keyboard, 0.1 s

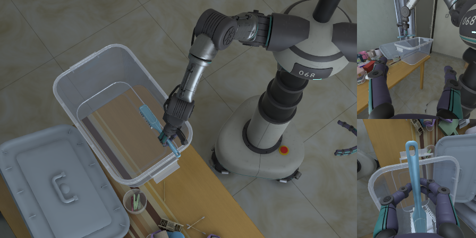R -9 1317 466, -20 96 -22, -80 -29 -53, 8, tips 0 -11 96, 8 9 96, -8 9 97. L 488 1283 467, -97 7 22, 23 11 97, 83, tips 0 50 96, 8 -49 97, -8 -49 97. Camera 1611, 2 93 38, 100 -2 0

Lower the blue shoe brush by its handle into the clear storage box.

R> a14 f12 w13 e1 x8
